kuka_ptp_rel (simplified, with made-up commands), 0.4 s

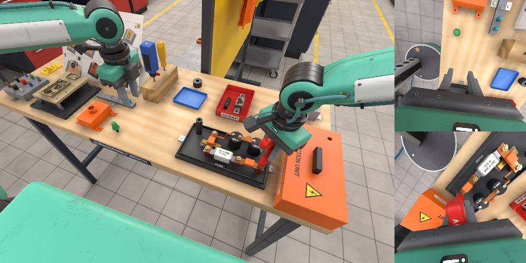R joints 122 22 -122 119 -71 60 126, 455 -62 119, 0 1 -100, 67 75 0, 21. L joints 123 68 -119 119 102 -86 -47, 482 355 170, -1 0 -100, 100 -7 -1, 34. Torso joints 656. Base. Camera 129 26 543, 60 21 -77, 32 -95 0

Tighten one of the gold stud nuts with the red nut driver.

R: PTP_REL {A1 3.31, A2 -1.11, A3 -2.09, A4 -0.04, A5 3.59, A6 -1.67, A7 22.48}
R: GRIP(0.0)
L: PTP_REL {A1 0.04, A2 -0.10, A3 0.04, A4 -0.03, A5 0.08, A6 -0.05, A7 0.06}
